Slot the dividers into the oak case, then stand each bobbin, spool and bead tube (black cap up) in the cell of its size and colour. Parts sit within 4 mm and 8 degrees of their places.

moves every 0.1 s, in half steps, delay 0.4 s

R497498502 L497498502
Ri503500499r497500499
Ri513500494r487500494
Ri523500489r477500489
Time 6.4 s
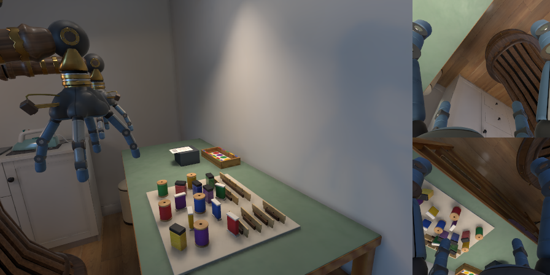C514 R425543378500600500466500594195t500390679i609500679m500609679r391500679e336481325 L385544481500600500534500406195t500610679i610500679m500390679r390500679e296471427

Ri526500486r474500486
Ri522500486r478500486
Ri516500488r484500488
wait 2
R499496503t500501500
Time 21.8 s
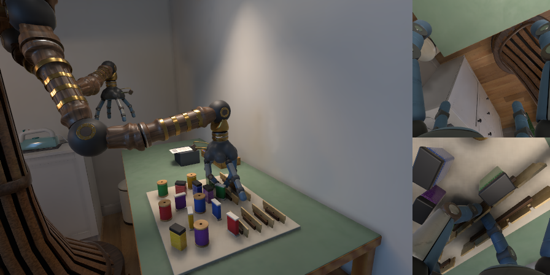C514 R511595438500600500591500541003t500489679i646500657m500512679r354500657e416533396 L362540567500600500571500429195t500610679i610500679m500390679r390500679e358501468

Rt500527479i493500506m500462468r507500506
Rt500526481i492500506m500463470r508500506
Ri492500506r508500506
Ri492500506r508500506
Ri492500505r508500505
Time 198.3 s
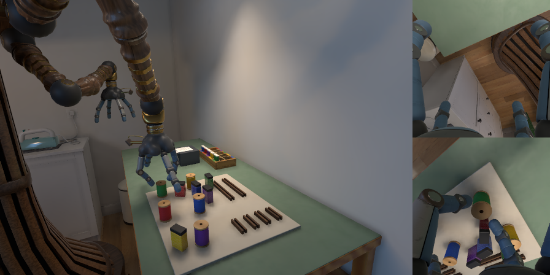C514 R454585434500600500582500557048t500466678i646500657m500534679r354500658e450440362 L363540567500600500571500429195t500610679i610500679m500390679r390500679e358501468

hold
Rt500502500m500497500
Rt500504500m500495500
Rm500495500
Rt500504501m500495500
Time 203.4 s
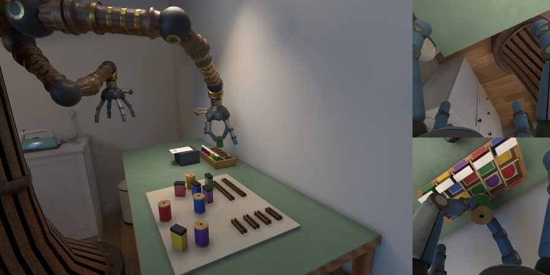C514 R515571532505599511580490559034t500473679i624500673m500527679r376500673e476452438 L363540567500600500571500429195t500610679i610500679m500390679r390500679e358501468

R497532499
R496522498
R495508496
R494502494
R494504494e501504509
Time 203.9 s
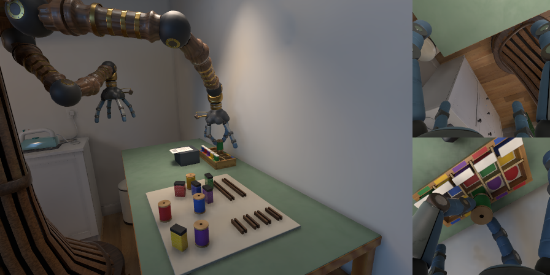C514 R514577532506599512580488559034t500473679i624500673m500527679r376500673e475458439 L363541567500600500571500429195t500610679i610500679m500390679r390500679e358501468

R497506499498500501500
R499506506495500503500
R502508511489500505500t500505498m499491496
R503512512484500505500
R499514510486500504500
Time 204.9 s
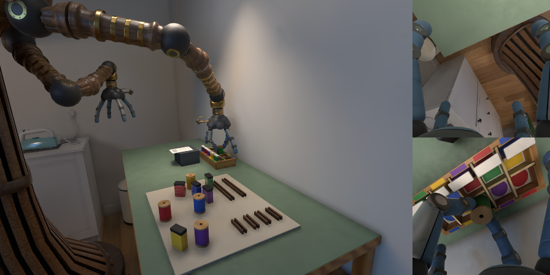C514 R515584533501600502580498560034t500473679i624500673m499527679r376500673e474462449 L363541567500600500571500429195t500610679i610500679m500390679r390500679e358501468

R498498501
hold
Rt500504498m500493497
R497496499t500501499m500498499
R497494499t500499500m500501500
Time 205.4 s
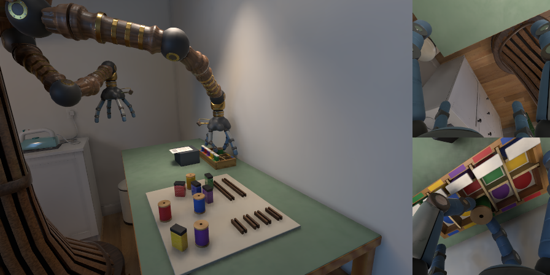C514 R515587533501600501580499560034t500473679i624500673m499527679r376500673e473464452 L363540567500600500571500429195t500610679i610500679m500390679r390500679e358501468

R497492499t500499500
R497490499t500498500m500502500
R497480499t500498500m500502500
R497468499t500495500i504500498m500506500r496500498
R496454500i512500493r487500492e505474497
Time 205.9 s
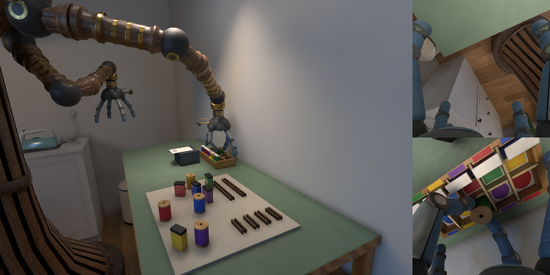C514 R515586533501600501580499560036t500472679i624500673m499528680r376500673e473464452 L363541567500600500571500429195t500610679i610500679m500390679r390500679e358501468

R494446494i516500489r485500490e508468495
R486444471498498501500i515500490r485500489e509462466
R475450447498496501500t500500499i511500492m501500499r489500492e510462441
R467466426501494502500i507500495r493500494e508464424
R461484413501492502500r496500497e502470415
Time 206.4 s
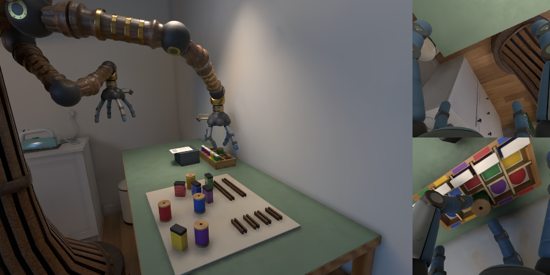C514 R515578533501600501580499560047t500467679i631500669m499533679r369500669e474459450 L363541567500600500571500429195t500610679i610500679m500390679r390500679e358501468

R460494405498492501500e498478416
R458498406498494501500i501500499r499500499e494480416
R459498407499494503500e491482420
R459498407499492503500
R459498407498492501500r496500497
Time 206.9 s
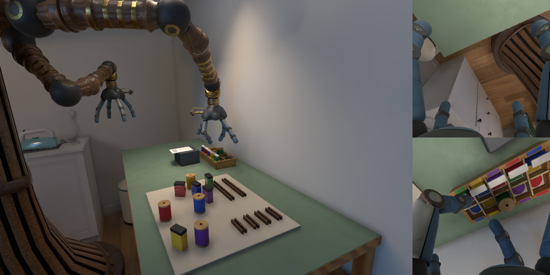C514 R507570512501600500576499565047t500466679i645500659m500534678r354500658e476446427 L363540567500600500571500429195t500610679i610500679m500390679r390500679e358501468

R459498407498494501500e480482425
R459498407498494501500r496500496e479480430
R460498409498492501500r499500499e475482428
R458500408498492501500e470486424
R459498407500494500500e467482426
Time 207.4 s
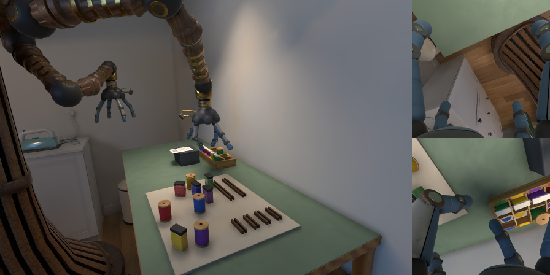C514 R497570489501600500572499569047t500466679i646500658m500534678r356500659e474441408 L363541567500600500571500429195t500610679i610500679m500390679r390500679e358502468

R459502407501494502500e466480432
R461506411499492503500e464488433
R467522426498494501500e462532434
R474540445e468556447
R485542469498498501500e485546476
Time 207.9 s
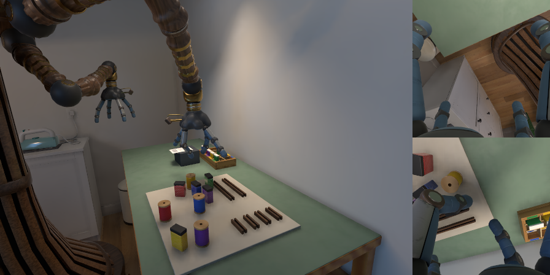C514 R487570463501600500567499574047t500466679i646500658m500534678r354500657e466435386 L363540567500600500571500429195t500610679i610500679m500390679r390500679e358501468

R495534492
R497518502
hold
R498496501
hold
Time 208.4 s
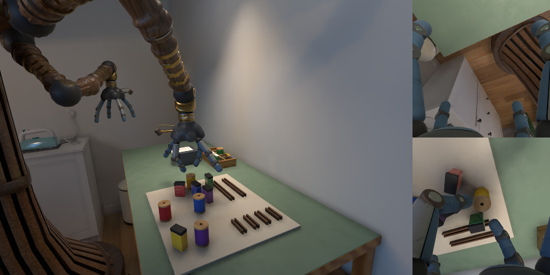C514 R481578448500600500564500577047t500466679i646500658m500534678r354500657e457441371 L363540567500600500571500429195t500610679i610500679m500390679r390500679e358501468

R497500499
R497510499
R498520501
R497522502
R496522500
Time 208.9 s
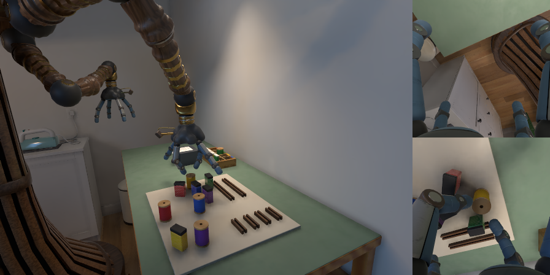C514 R481580448500600500564500577047t500466679i646500658m500534678r354500657e457443372 L362541567500600500571500429195t500610679i610500679m500390679r390500679e358501468

R497522499
R497518499e493530493
R497508499
hold
hold
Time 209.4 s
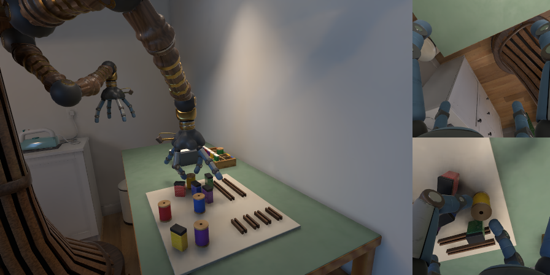C514 R481586448500600500564500577047t500466679i646500658m500534678r354500657e458448373 L363541567500600500571500429195t500610679i610500679m500390679r390500679e358501468

hold
Rt500504500m500496500
hold
Rt500504500m500496500
Rt500504500m500496500
Rt500504500m500496500
Rt500504500m500496500
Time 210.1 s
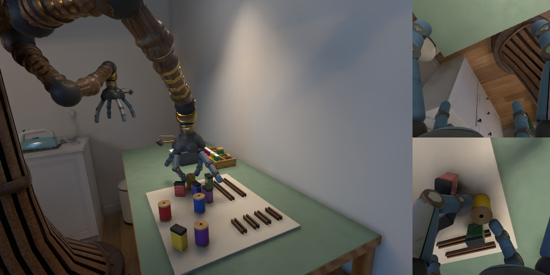C514 R481588448500600500564500577044t500468679i646500658m500532679r354500657e457451372 L363541567500600500571500429195t500610679i610500679m500390679r390500679e358501468

Rt500500499m500499500
Rt500503498i498500502m500495497r503500503
Rt500504498i493500505m500493497r507500506
Ri493500506r507500506
R497490499i492500506r508500506
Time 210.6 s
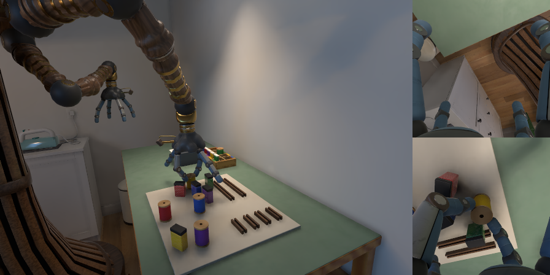C514 R481588448500600500564500577035t500473679i646500658m500528679r354500657e457451372 L363541567500600500571500429195t500610679i610500679m500390679r390500679e358501468

R497476499i492500506r508500506
R497460499i492500506r508500506
R496448500i492500505r508500505
R498442501i493500504r506500504
R498444501
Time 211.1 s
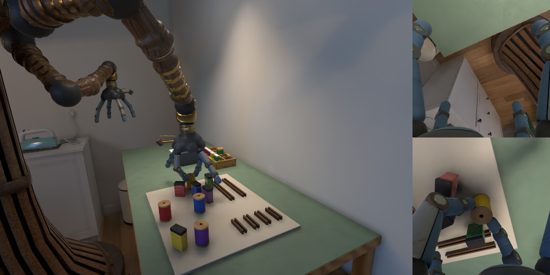C514 R481586448500600500564500577034t500473678i638500664m500527679r362500664e457449371 L363541567500600500571500429195t500610679i610500679m500390679r390500679e358501468

R498444501i495500503r505500503e497458495
R498442501e497454495
R506444517502502499500e502466506
R521452544502504499500e515480524 Le503500498
R532464568502506499500e530498543
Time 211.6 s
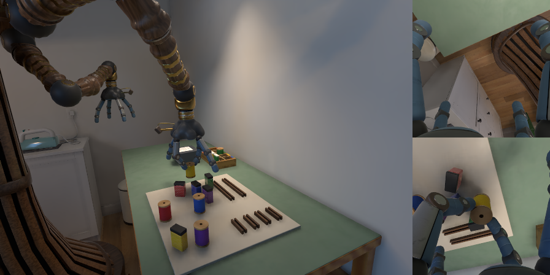C514 R481574449500600500564500577034t500473679i627500671m500527679r371500670e455441369 L362541567500600500571500429195t500610679i610500679m500390679r390500679e358501468

R543478584503508498500e539510556
R543496589504508500500e539526561
R546496589506508498500e538526566
R543498589505508497500e535528565
R543496589505508497500e534528568
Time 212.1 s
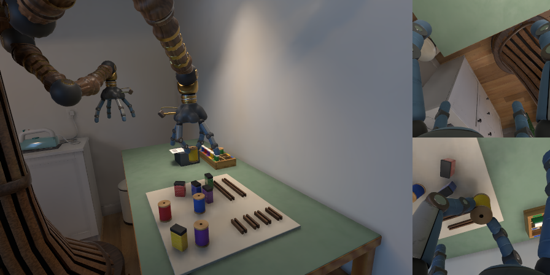C514 R486560459501600501567498574034t500473679i624500673m500527679r375500673e460434377 L363540567500600500571500429195t500610679i610500679m500390679r390500679e358501468

R542496587505508497500e530524573
R545498588505508497500e526528569
R546496589505508497500e524528575
R543498589505506497500e522526579
R543498589505506497500e517528575
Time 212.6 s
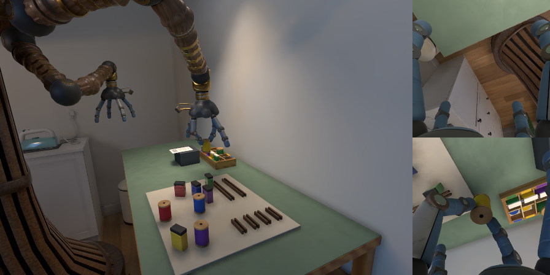C514 R498560482502600505572495569034t500473679i624500673m500527679r375500673e468439392 L363541567500600500571500429195t500610679i610500679m500390679r390500679e358501468

R545502588505508497500e514530581
R538516578505508497500e510538574
R530532561505506497500e506542568
R518544539e501542549
R507538515
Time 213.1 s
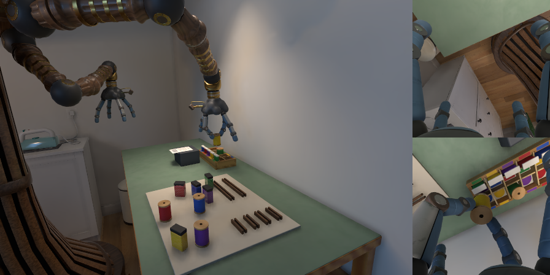C514 R511560507503600509577492564034t500473679i624500673m500527679r375500673e475446412 L363541567500600500571500429195t500610679i610500679m500390679r390500679e358501468

R497528499
R496510498
hold
hold
R497498499
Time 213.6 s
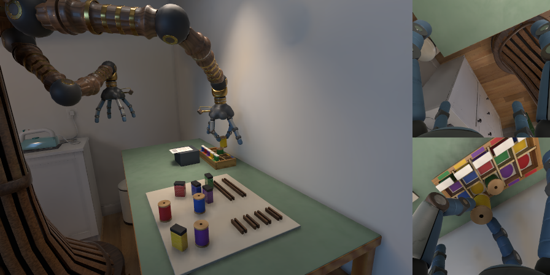C514 R519570522504599511579490560034t500473679i624500673m500527679r375500673e476456427 L363541567500600500571500429195t500610679i610500679m500390679r390500679e358501467

R497506499
R497522499
R497532499503500501500
R497534499
R496528498
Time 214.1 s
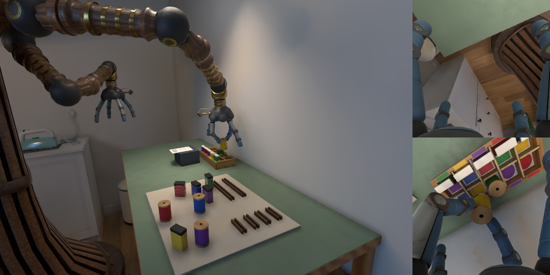C514 R519571522505599511579489560034t500473679i624500673m500527679r375500673e475456427 L363541567500600500571500429195t500610679i610500679m500390679r390500679e358501468

R495514496e500510512
R494506494
R494502494
R495504496498500501500
R498504501496500500500
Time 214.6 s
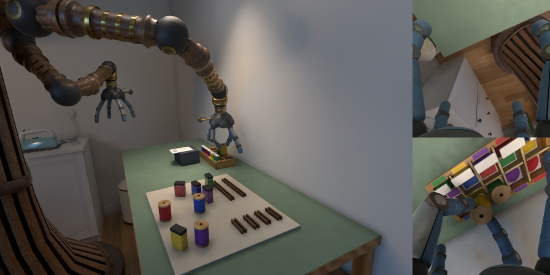C514 R519579521504599513579489560034t500473679i624500673m500527679r375500673e475462428 L363541567500600500571500429195t500610679i610500679m500390679r390500679e358501468

R500508507491500504500
R501512513487500506500
R501514513486500504500
R500514507488500503500
R499512503492500503500
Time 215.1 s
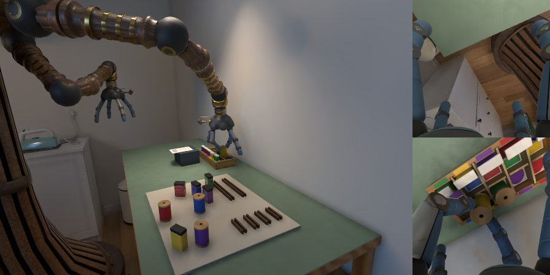C514 R519581520504599511579490560034t500473679i624500673m500527679r375500673e474462429 L363540567500600500571500429195t500610679i610500679m500390679r390500679e358501468

R498510501
R497506499
hold
R497498499
hold
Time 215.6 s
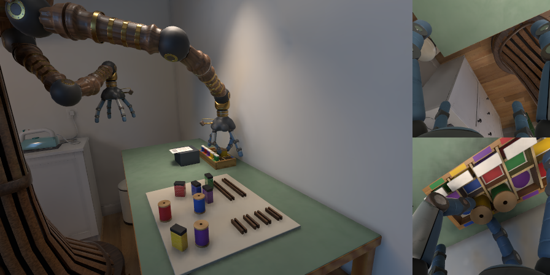C514 R519586523499600500580500560034t500473679i624500673m500527679r375500673e473467442 L363541567500600500571500429195t500610679i610500679m500390679r390500679e358501467

hold
R497496499t500502499m500497499
R497494499t500499500m500499500
Rm500501500
R497490499t500498500m500502500
R497478499t500498500m500503500
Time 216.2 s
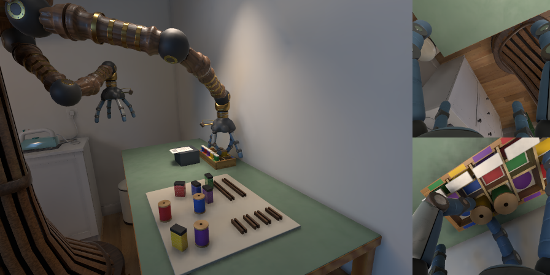C514 R519587523499600500580500560034t500473679i624500673m500527679r375500673e473467442 L363541567500600500571500429195t500610679i610500679m500390679r390500679e358501468

R497464499t500497500m500503500e504480500
R496452500t500496500i509500494m500504500r491500495e506470494
R494442494500502500500i515500490m500504500r485500490e506468484
R487444465500512500500i516500489r486500490e508466461
R482452435500522500500i512500491r493500495e505462435
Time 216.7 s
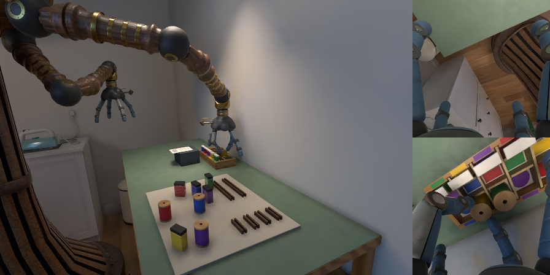C514 R519584522500600501580500560039t500470679i624500673m500529679r375500673e474466441 L363541567500600500571500429195t500610679i610500679m500390679r390500679e358501468

R477470413500528500500i509500493r496500496e500472419
R474486400499532503500r495500496e494482413
R473494399499534503500i504500497r492500493e489488412
R471496400498534501500e484488413
R471498400498534501500e479490411
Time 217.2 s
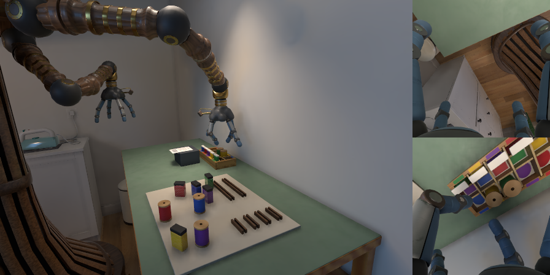C514 R517570513501600501586499551047t500467679i641500662m500534679r363500665e476454430 L363541567500600500571500429195t500610679i610500679m500390679r390500679e358501467

R471498400500532500500e475492414
R473498399500532500500e472484416
R472498397498534501500e470488424
R473498399499534503500e465490423 Le500498500
R472498401501532502500e462488422
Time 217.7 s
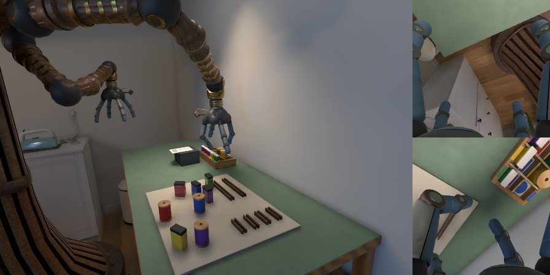C514 R509569482501600500598499518047t500467679i646500658m500534679r356500659e471448399 L363541567500600500571500429195t500610679i610500679m500390679r390500679e358501468

R471500400498532501500 Le503504501
R473496399498534501500
R473496399500534500500
R470500398498532501500
R473496399498532501500
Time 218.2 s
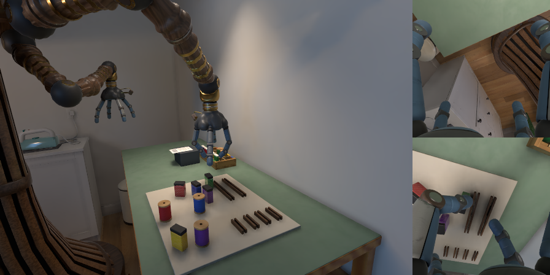C514 R503570456500600501599500489047t500467679i646500658m500534679r356500659e463444380 L362541567500600500571500429195t500610679i610500679m500390679r390500679e359502468

R474498400500534500500e445490440
R474502400500534500500
R473506403498532501500
R475522416498528501500
R480538436499522498500e470522476
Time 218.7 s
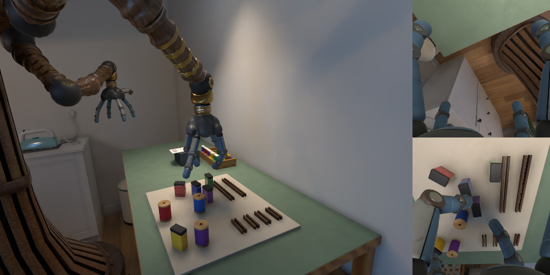C514 R496569425500600500589500454047t500467679i646500658m500534679r356500659e445439356 L363540567500600500571500429195t500610679i610500679m500390679r390500679e358501468

R489542464
R496536491500502500500
R498520501
hold
hold
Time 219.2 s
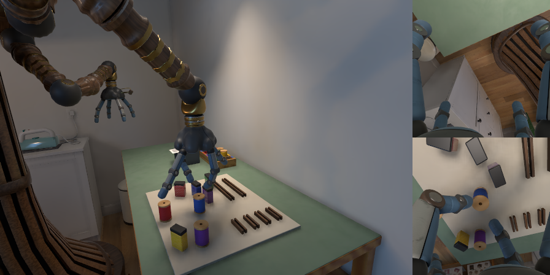C514 R491577406500600500577500436047t500467679i646500658m500534679r356500659e433443346 L362540567500600500571500429195t500610679i610500679m500390679r390500679e359501468

hold
R494508499
R496520500
R497524502
R498522501
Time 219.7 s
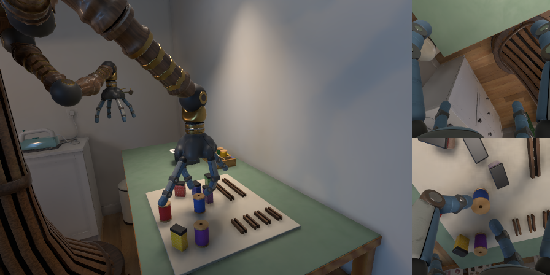C514 R491580406500600500576500436047t500467679i646500658m500534679r356500659e434445346 L363541567500600500571500429195t500610679i610500679m500390679r390500679e359501468

R497520499
R496518500499500498500
hold
hold
R497498499
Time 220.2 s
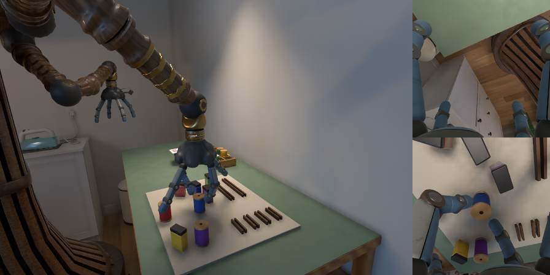C514 R491586406500600500577500436047t500467679i646500658m500534679r356500659e434450347 L363541567500600500571500429195t500610679i610500679m500390679r390500679e358501468

hold
Rt500503500m500497500
Rt500505500m500495500
Rm500495500
Rt500505500m500494500
Rt500505500m500494500
Rt500505500m500494500
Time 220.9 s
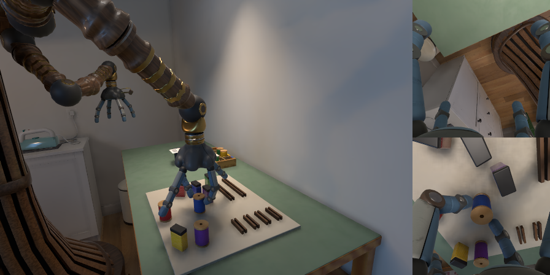C514 R491588406500600499577500436047t500467679i646500658m500534679r356500659e434451347 L363541567500600500571500429195t500610679i610500679m500390679r390500679e358501468

Rt500502499m500496498r499500499
Rt500504497i496500504m500492495r502500502
R497496499i493500506r505500504
R498482501t500507497i491500507m500491496r506500505e503486501
R498464501i492500506r506500505e502476499
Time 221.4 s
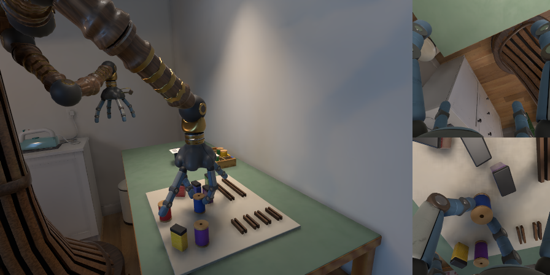C514 R491588406500600499577499436035t500473680i646500658m500528680r356500660e434451347 L363541567500600500571500429195t500610679i610500679m500390679r390500679e358501468

R497452499i492500506m500492498e497470495
R497444499i492500505m500491497r502500502e497462495
R498440501i492500505
R498440501
R498440501i494500503
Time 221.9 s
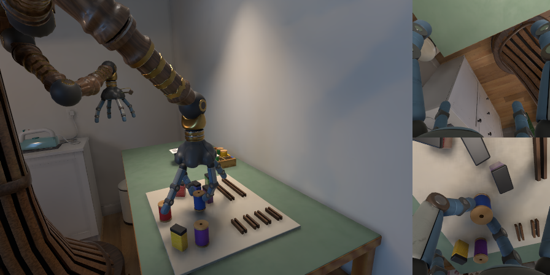C514 R491584406500600499577499436034t500473679i637500665m500527679r364500666e434448347 L363541567500600500571500429195t500610679i610500679m500390679r390500679e358501468

R499440510e497462499
R509446540501494502500e521472518
R521456570503488501500e539486532
R527474590503486498500e550502541
R528490599503486498500e560514552
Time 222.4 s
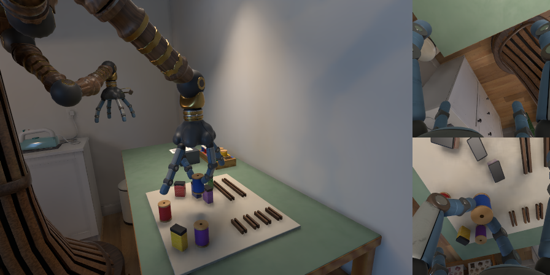C514 R491569406501600499577499436034t500474679i627500671m500527680r368500669e432437345 L363541567500600500571500429195t500610679i610500679m500390679r390500679e359501468

R527496601503484498500e559522555
R528496599503484498500e556522557
R527498597503486498500e556522561 Le499500498
R529496600503486498500e555524562
R529496600504484495500e552522566 Le496494498
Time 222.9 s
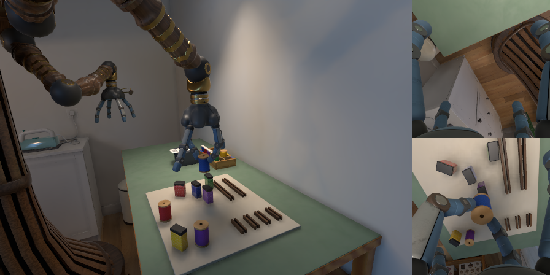C514 R497559425501600502583500443034t500474679i624500673m500527680r368500669e442433354 L363541567500600500571500429195t500610679i610500679m500390679r390500679e358501468

R526500600504484495500e549526568
R528498599502484496500e547522572
R531494599502484496500e542518573
R528498599505486497500e539524575 Le499496498
R526496600505486497500e535524577
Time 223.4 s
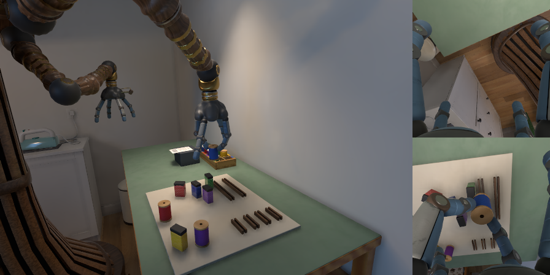C514 R505559453502600505590500456034t500474679i624500673m500527680r368500669e457438371 L363541567500600500571500429195t500610679i610500679m500390679r390500679e358500468

R528496599504484495500e533522581
R528500599504484495500e530526583
R529500600504486495500e525526584
R527506597502486496500e521530589
R520524580502488496500t500506498m499490496r499500499e516536580
